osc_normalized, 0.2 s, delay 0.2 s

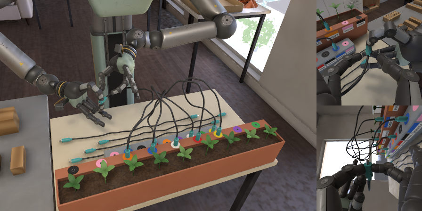R 498 -178 163, 71 71 3, 6 -2 -100, 6, tips 0 -14 128, 23 78 145, 0 10 130, -23 78 145. L 456 -149 184, 65 -63 -43, -71 -71 -3, 28, tips 0 24 145, 23 -102 129, 0 -22 146, -23 -102 129. Base. Camera 1162 -278 711, -70 32 -64, 36 93 7

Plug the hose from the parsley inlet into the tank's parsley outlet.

[0.000, 0.000, 0.000, 0.000, 0.000, 0.000, 1.00, 0.000, 0.000, 0.000, 0.000, 0.000, 0.000, 0.000, 0.000, 0.000, 0.000, 0.000, 0.000, 0.064, -0.052, -0.046, -0.006, -0.006, 0.007, 0.56, 0.000, 0.000, 0.000, 0.000, 0.000, 0.000, 0.000, 0.000, 0.000, 0.000, 0.000, 0.000, 0.000, 0.000, 0.000]
